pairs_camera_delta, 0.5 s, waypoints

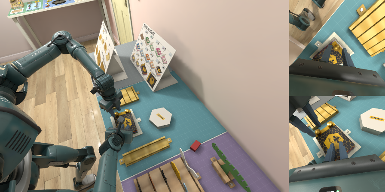R -92 152 755, 14 -16 98, 99 4 -14, 15. L -148 81 803, 8 66 75, 56 -65 52, 34. Base. Camera 711, -7 -66 -75

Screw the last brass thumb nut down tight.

R: position x=-3 y=-9 z=-27 rotation rx=-0.4 ry=-0.1 rz=+0.3 grip=+39 | L: position x=-13 y=-61 z=-37 rotation rx=-0.7 ry=-5.3 rz=-5.9 grip=+46 | base forward=+0 left=+0 turn_left=+0.0
